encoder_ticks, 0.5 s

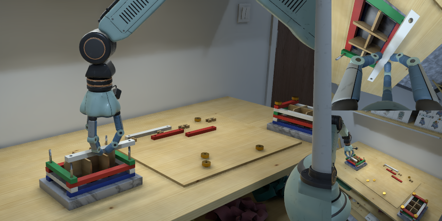R joints -39 41 90 -7 45 -136, 431 349 129, 2 -1 -100, -100 1 -2, 18, tips 0 -20 147, 12 10 146, -12 10 146. Torso joints 308. Base. Camera -402 884 514, 71 -64 -28, -66 -75 1
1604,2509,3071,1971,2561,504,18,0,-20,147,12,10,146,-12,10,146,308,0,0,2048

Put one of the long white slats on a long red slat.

1603,2525,3071,1961,2546,515,3,0,-12,144,10,5,145,-10,6,144,308,0,0,2048
